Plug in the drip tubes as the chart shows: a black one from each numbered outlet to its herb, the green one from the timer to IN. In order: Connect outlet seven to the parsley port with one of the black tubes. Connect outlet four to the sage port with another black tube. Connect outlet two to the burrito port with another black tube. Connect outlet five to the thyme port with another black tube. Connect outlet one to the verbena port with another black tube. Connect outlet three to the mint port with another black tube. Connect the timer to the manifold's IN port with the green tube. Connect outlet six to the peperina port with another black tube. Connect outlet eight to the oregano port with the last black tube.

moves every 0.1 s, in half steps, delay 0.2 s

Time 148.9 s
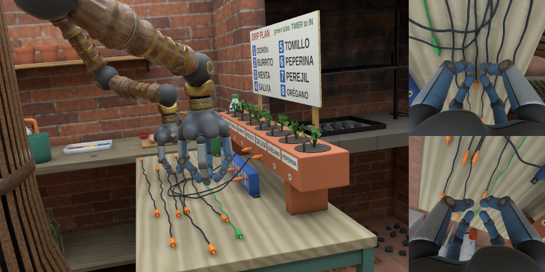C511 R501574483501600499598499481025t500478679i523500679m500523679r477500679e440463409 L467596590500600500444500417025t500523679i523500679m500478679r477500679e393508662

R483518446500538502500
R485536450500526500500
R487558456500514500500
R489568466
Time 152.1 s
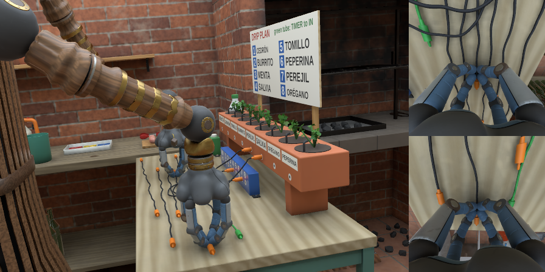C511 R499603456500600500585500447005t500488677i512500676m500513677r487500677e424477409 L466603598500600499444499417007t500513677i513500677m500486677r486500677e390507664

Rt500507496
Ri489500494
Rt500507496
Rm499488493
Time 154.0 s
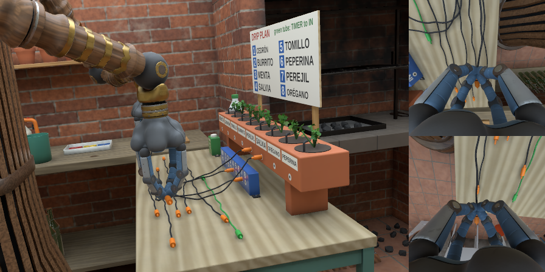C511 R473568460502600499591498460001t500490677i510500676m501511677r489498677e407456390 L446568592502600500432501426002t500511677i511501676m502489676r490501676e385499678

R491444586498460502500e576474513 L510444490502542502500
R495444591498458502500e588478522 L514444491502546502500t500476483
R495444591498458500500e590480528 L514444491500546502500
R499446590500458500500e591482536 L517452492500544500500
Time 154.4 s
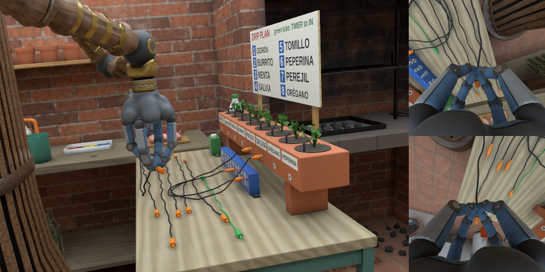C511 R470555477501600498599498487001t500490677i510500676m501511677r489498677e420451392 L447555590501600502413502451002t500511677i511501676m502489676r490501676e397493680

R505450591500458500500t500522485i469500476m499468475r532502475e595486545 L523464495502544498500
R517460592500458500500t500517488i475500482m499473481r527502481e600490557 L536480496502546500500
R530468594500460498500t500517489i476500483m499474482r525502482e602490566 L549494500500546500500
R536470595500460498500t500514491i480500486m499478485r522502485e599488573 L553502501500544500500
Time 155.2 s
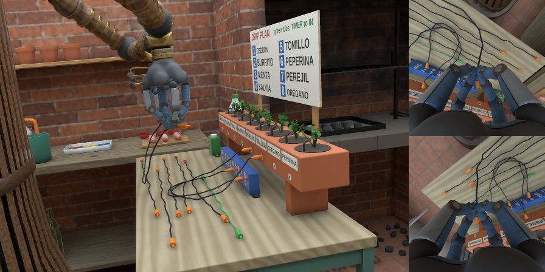C511 R480538518503600498587498549002t500490677i510500676m501511677r489498677e462444419 L466548588503600502402502519002t500511677i510501676m501489676r490501676e420476681

R539492580502466498500t500513492i481500487m499479486r520502486e556490574 L552522503499538496500
R550522561502474498500t500514491i480500486m499478485r522502485e540506563 L552554505500528498500
R558554543502484498500t500517489i477500483m499474482r525502482e526522556 L550584506500518498500
R562572532502490498500t500519487i473500480m499471478r529502479 L548602506500510498500
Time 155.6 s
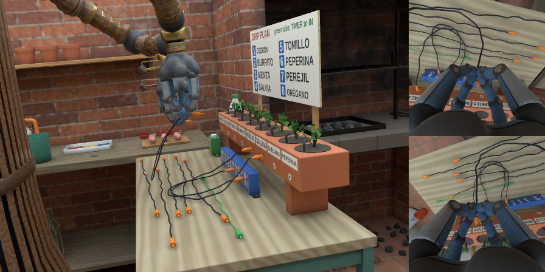C511 R490538535505600499572497570002t500490677i510500676m501511677r489498677e474442435 L478555589504600501411503546002t500511677i510500676m501489676r490501676e427470679

R561578528502492498500t500522485i470500477m499467475r532502476 L547606509500508498500e509530463
R561580526502492498500t500524482i467500473m499464471r535502472 L545606509500508498500e510528461
R556578523502494498500 L542602507499506496500e511530457
R548574516 L539590508499504496500
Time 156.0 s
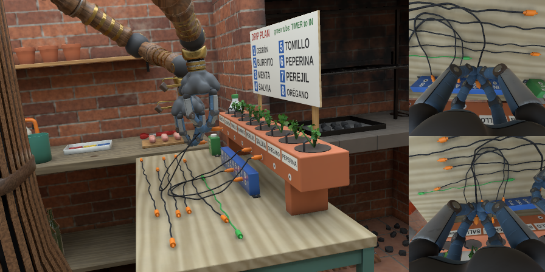C511 R504555542504600500566497575001t500490677i510500676m501511677r489498677e478450446 L490578590504600501415503553002t500511677i510500676m501489676r490501676e429476671

R539566510502498498500 L532572508
R525548503 L524548507
R514528499 L513528503
L504510501
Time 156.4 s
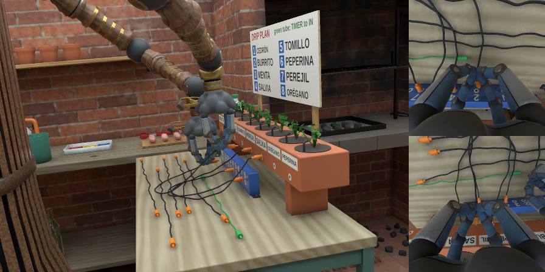C511 R513569545504600500564497577001t500490677i509500676m501511677r489498677e478457454 L498594592504600501416503555002t500511677i510500676m501489676r490501676e431481663

R500502498t500519487i473500480m499470478r529502479 Lt500478485i470500476m499531477r530499477
Rt500514492i480500487m499478486r521502486 Lt500483489i477500483m499524484r523499484
R498498500t500509494i486500491m499484490r515502490 Lt500489493i484500490m499516490r516498490
R498498500 Lt500490494i486500491m499514491r514498491
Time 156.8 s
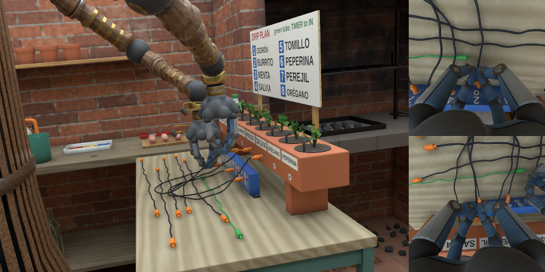C511 R514570545505600501564496576001t500490677i510500676m501511677r489498677e478458454 L499596592505600501416504554002t500511677i510500676m501489676r490502676e431482662

Rt500510494r516502490
Lr514498491
hold
L498498500
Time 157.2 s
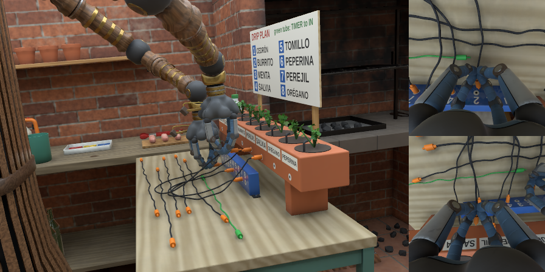C511 R514570545505600501565496576002t500490677i510500676m501511677r489498677e478458454 L499596592505600501416504554003t500512677i510501676m501488676r490502676e431482662

L502500502500504500500
L507500503500510500500
L513500505502514498500
L517500505501518496500
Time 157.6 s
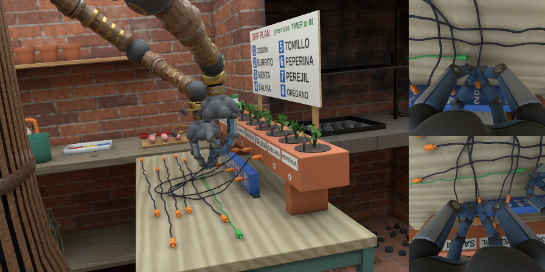C511 R514570545505600501565496576002t500490677i510500676m501511677r489498677e478458454 L500596592505600501418504557003t500512677i510501676m501488676r490502676e432482662

L515500503500516498500
L513500503500510498500
L511502504
L509504502
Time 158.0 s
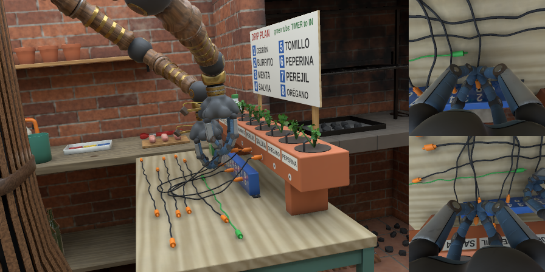C511 R514570545505600501565496576002t500490677i510500676m501511677r489498677e478458454 L504596593507600501425505566003t500512677i510501676m501488676r490502676e434480661

L507504503500500498500e512496489
L507500503501500496500m499515491e509494494
L509498502502500491500t500488493i484499490m499517490r516498490
L511496504501498487500t500485491i480499487m499520487r520498487
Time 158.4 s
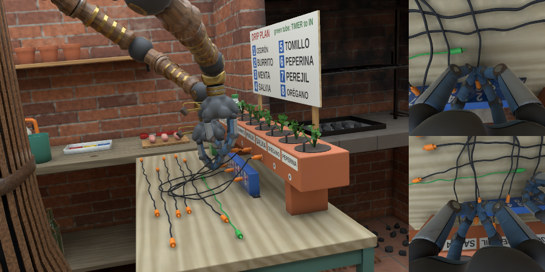C511 R514570545505600501565496576002t500490677i510500676m501511677r489498677e478458454 L506597594509600501425506566003t500512677i510501676m501489676r490502676e435479660

L513496505501496485500t500482489i476499483m499524484r524498484
L515498505501494484500t500479486i473499479m499527480r527498480
L518500506501494484500t500476484i469499476m498530477r530497477
L522498508501494484500t500474481i466498473m498533474r533497474
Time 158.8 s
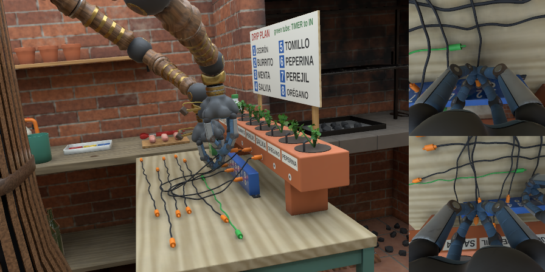C511 R514570545505600501565496576002t500490677i510500676m501511677r489498677e478458454 L507597594518598502424512564002t500512678i510502676m502490676r491503676e432481662

L524496507501494485500
L520498506502496489500
L520498508502498491500
hold
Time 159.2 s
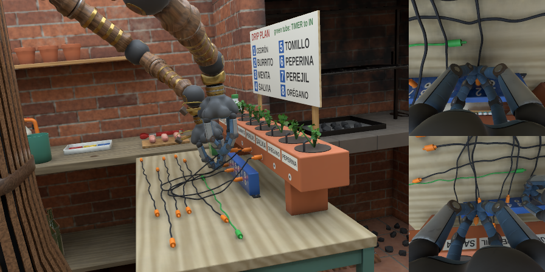C511 R514570545505600501565496576002t500490677i510500676m501511677r489498677e478458455 L509597594525597503424518562002t500513679i510503676m503491675r492504675e430483662

hold
L508498507
L499498504i467497473m497530476r531496475
L497498505t500481487i476497482m497521484r522496484
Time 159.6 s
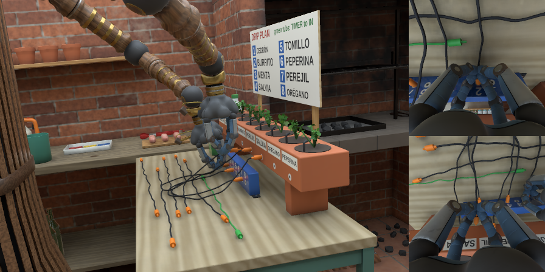C511 R514570545505600501565496576002t500490677i510500676m501511677r489498677e478458455 L509597594527596503424519562002t500513678i510503676m503491675r492504675e429483663

L498498502t500497495i496497495m498502496r502496496
Lt500508500i511497502m498488503r488496503
Lt500510501i514497503m498486504r485496504
Lt500510502i515498504m497485505r484496505
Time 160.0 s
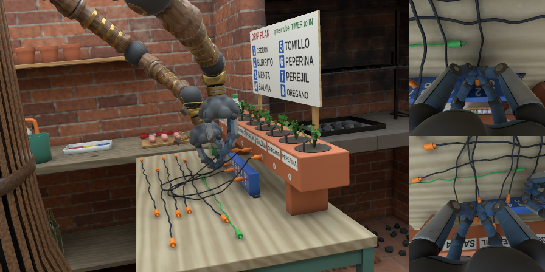C511 R515570545505600501565496576002t500490677i510500676m501512677r489498677e478458455 L508598594527596503424519562007t500515677i512502675m503488675r489503675e429484663

L498498500t500504502i508499503m498492503r488497504
L492488500t500500501i501500501m499497501e507492503
L487474499500500502500t500499500m500501500r501500500
L483452495499500506500r504501499
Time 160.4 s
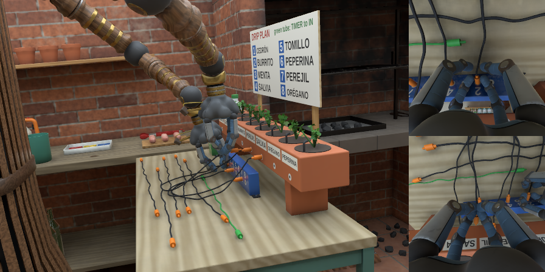C511 R515570545505600501565496576002t500490677i510500676m501512677r489498677e478458454 L508596594528596504424520562029t500524679i525500679m500475679r473499680e429483664

L477434497499500513500
L473420498497498523500m500501500e524458515
L469420496496492529500e528458508
L465442497495478524500e511482506
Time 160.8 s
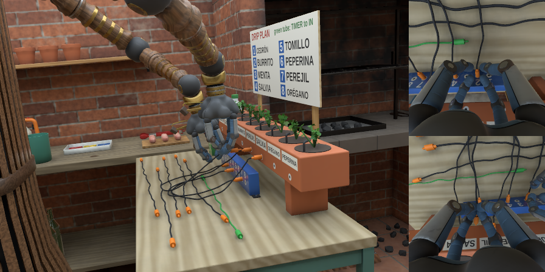C511 R514570545505600501565496576002t500490677i510500676m501512677r489498677e478458454 L503583593518598502422513561027t500523679i523500679m500476679r477500679e431477669

L457472501497466515500
L452492504498460509500
L452498506499456504500
L450500506500454502500
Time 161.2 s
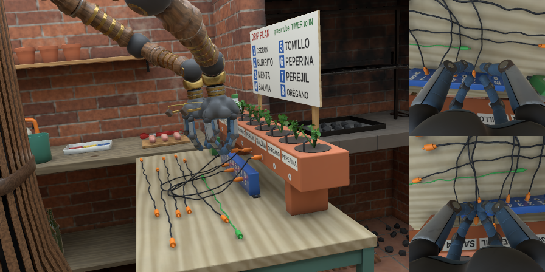C511 R514570545505600501565496576002t500490677i510500676m501512677r489498677e478458454 L494576594506600502409505541026t500523679i523500679m500477679r477500679e428477672

L453500508500454502500e464528505
L455500508498454502500e464528505
R497498505 L457500507498454502500e460530504
R493498526500498500500e510500529 L455502508498454502500e458534503
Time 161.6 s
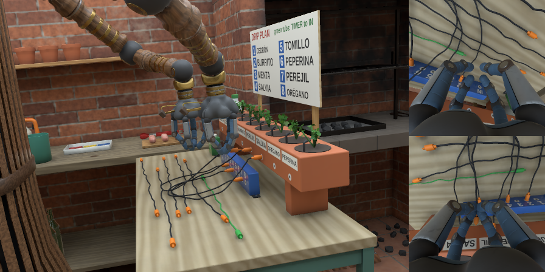C511 R514570545505600501565496576002t500490677i510500676m501512677r489498677e478458454 L484576595504600503400504507026t500523679i523500679m500477679r477500679e419484674

R486498552500494500500e517502550 L455500508498454502500e455532501
R478500582500490500500e519506572 L453500510498454502500
R475498603500488500500e519510592 L455500511500454500500
R472498612500488498500e517510601 L455502511498454500500
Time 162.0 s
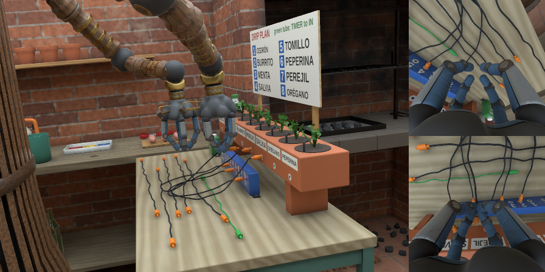C511 R512570556505600501561496579002t500490677i510500676m501512677r489498677e481458463 L475576597502600502404502471026t500523679i523500679m500477679r477500679e407491675

R478498609500488498500e511510602 L455500511498456502500
R497504593500492500500e505510593 L455500509498456502500
R517506572502496500500t500512493i484500490m499481488r518502489 L455502509500454500500
R521510541t500514491i480500487m499477485r522502486 L457502511500454500500
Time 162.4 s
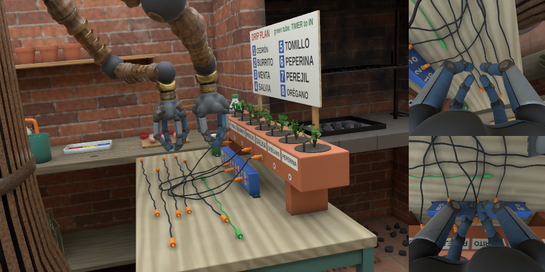C511 R509571579505600500555497584002t500490677i510500676m501512677r489498677e483460485 L465576600500600501420501440026t500523679i523500679m500477679r477500679e394498675

R517512515502498498500t500517489i476500483m499474482r526502482 L457506509498458500500
R510508500t500519487i473499480m499470478r529502479 L457528507500470500500
Rt500515491i480499486m499477485r523502485 L459552509500484502500
Rt500510494i486500491m499483490r516502490 L463570508500492502500
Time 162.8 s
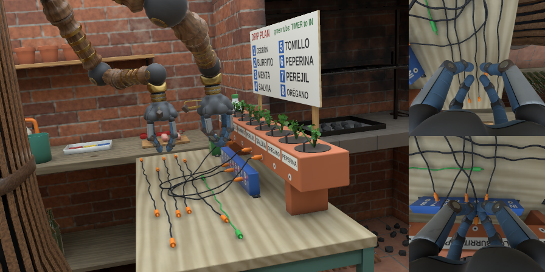C511 R513573585505600501553497584002t500490677i509500676m501511677r489498677e483462492 L456579602501600500442500418026t500523679i523500679m500477679r477500679e380503674

L467574507e482504500
L478558505
L490536502
L495516497
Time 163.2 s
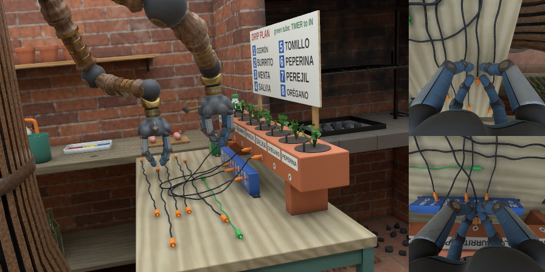C511 R513573585505600501553496584002t500490677i510501676m501512678r489498677e483462492 L449594604500600500445500416026t500523679i523500679m500477679r477500679e375504674

hold
hold
L498498498
hold
R497498496 L500500498
